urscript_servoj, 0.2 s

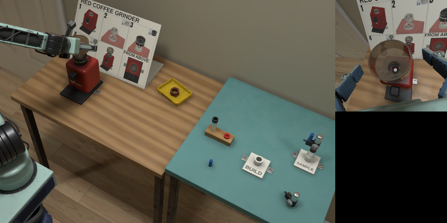R joints -70 54 -66 117 128 40 82, 634 212 1023, 71 25 -66, 33 -94 1, 138. Torso joints 418. Base. Camera -372 -720 2177, 58 29 -76, 49 -87 4
servoj([-1.2139, 0.9434, -1.1435, 2.0435, 2.2413, 0.6920, 1.4378])
rq_move(0)
set_torso([0.418])
set_base([0.000, 0.000, 0.0000])

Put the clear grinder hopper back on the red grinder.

servoj([-1.2353, 0.9111, -1.1609, 2.0703, 2.2232, 0.6858, 1.4334])
